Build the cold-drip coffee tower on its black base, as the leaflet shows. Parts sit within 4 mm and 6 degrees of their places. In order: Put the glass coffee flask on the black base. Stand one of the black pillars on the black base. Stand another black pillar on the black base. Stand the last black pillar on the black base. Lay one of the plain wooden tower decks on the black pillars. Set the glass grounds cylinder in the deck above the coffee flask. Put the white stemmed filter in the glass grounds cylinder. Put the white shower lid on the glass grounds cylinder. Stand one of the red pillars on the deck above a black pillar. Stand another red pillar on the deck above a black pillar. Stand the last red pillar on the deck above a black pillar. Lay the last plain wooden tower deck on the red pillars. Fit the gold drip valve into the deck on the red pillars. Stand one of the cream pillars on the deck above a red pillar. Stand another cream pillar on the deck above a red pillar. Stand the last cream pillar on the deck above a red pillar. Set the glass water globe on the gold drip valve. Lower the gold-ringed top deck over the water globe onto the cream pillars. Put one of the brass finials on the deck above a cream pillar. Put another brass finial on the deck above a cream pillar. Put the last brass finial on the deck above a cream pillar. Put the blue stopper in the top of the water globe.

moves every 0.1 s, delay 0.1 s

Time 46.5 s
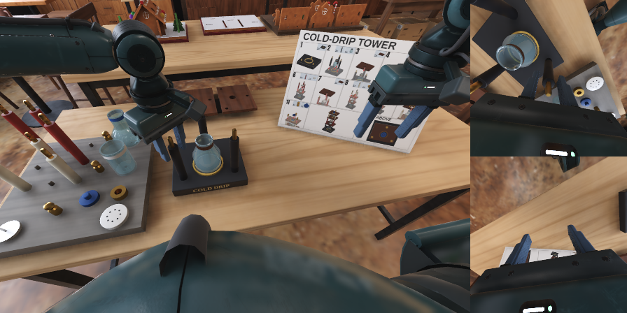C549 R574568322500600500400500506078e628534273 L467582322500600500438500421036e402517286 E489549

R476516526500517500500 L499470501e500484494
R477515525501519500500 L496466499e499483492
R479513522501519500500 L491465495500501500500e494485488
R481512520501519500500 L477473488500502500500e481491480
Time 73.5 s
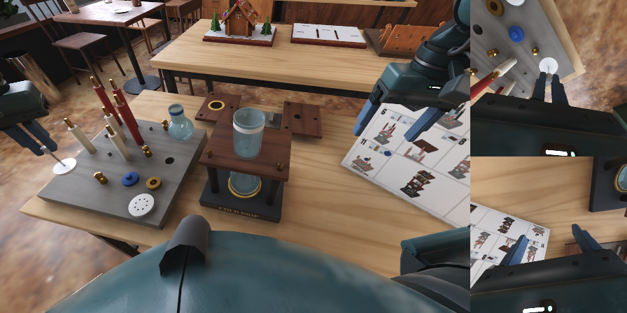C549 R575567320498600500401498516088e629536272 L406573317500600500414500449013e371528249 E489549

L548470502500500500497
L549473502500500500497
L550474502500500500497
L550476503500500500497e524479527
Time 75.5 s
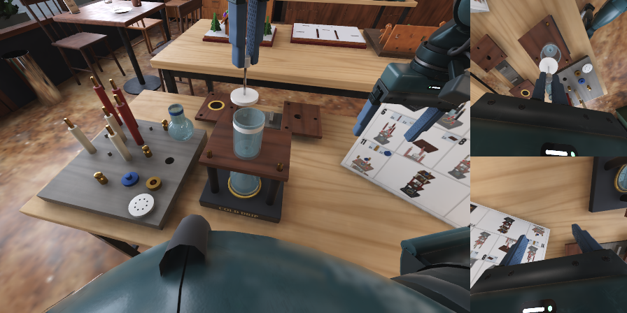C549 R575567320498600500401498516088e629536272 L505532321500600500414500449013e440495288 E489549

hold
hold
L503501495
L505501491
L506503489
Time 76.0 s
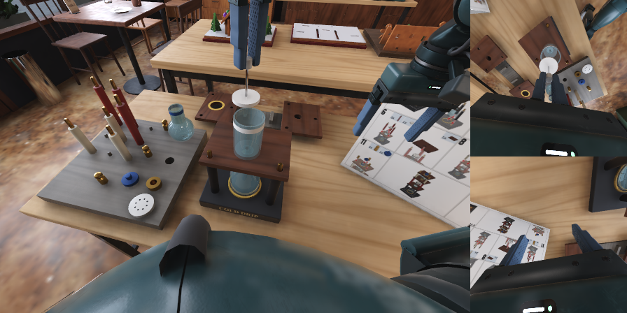C549 R575567320498600500401498516088e629536272 L506532319500600500414500449013e440495288 E489549

L506506491
L504512495
L501516498
L499518500
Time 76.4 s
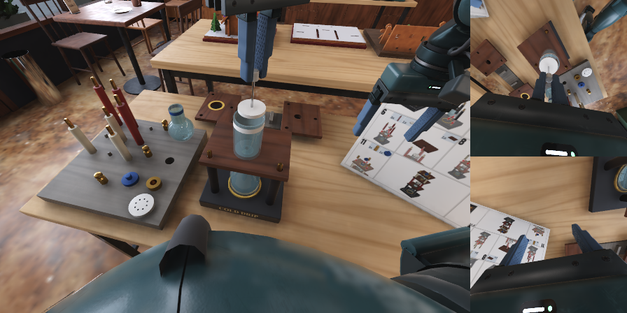C549 R575567320498600500401498516088e629536272 L508536316500600500414500449013e440496288 E489549

L500519500
L500520500
L501519500
L500519500e497505503
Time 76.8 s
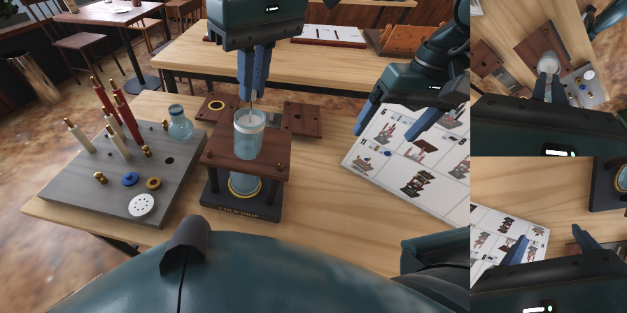C549 R575567320498600500401498516088e629536272 L508544316500600500414500449013e438499290 E489549

L500519500e497504502
L500519500
L500520500
L501519500
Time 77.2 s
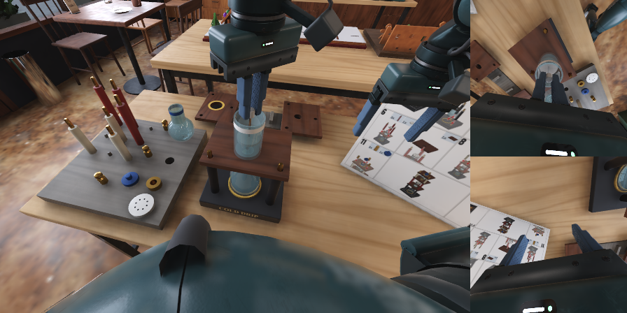C549 R575567320498600500401498516088e629536272 L508553316500600500414500449013e437502292 E489549

L500516500
L500510500
L500503500
hold
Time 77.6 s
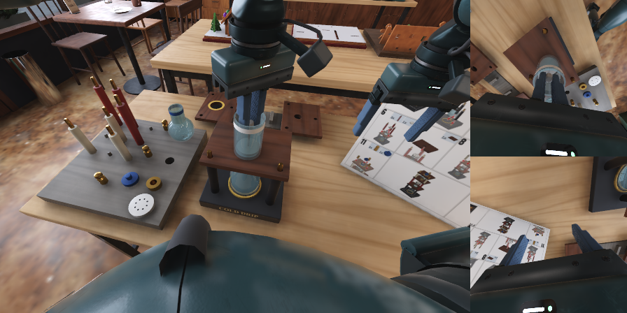C549 R575567320498600500401498516088e629536272 L508558316500600500414500449013e437505293 E489549

hold
L500500500500500500510
L500500500500500500507
hold
hold
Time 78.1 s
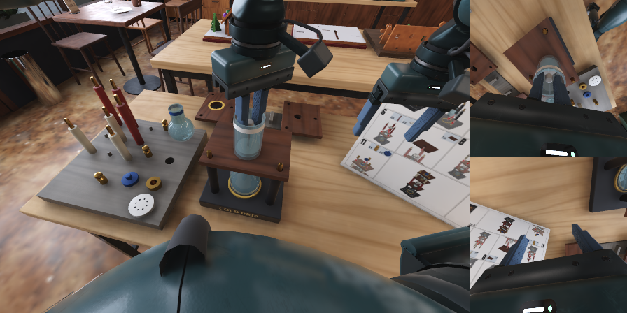C549 R575567320498600500401498516088e629536272 L508558316500600500414500449020e437505293 E489549

L500495500
L500486500
L499477500
L497471500
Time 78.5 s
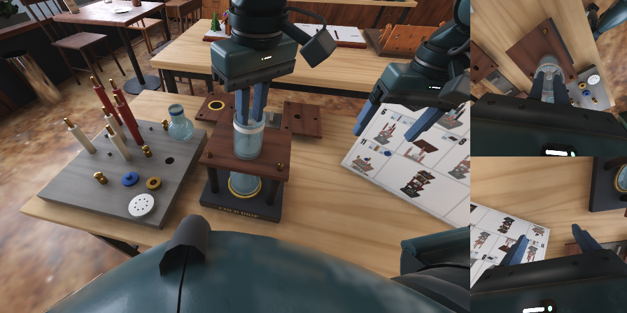C549 R575567320498600500401498516088e629536272 L508554316500600500414500449020e437504293 E489549

L488477497500500500540
L475491494500500500540e476493493
R500500500 L464508491500500500540e463500493
L458521489500500500540e456508493
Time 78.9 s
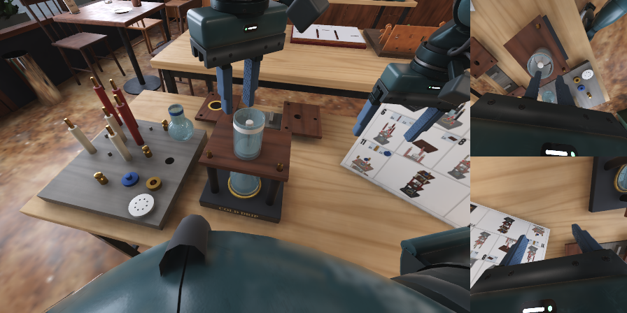C549 R575567320498600500401498516088e629536272 L501548315500600500414500449034e432500290 E489549

L456530489499500500538e454514492
L457534490
L458535490
L460537489
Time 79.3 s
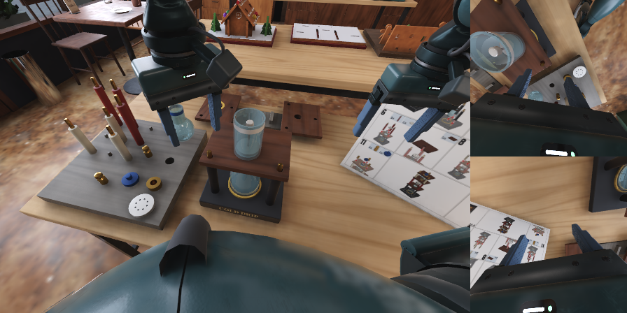C549 R575567320498600500401498516088e629536272 L482561310500600500414500449070e413505287 E489549

L461538490
L462539490
L463539491
L464540491e471520481
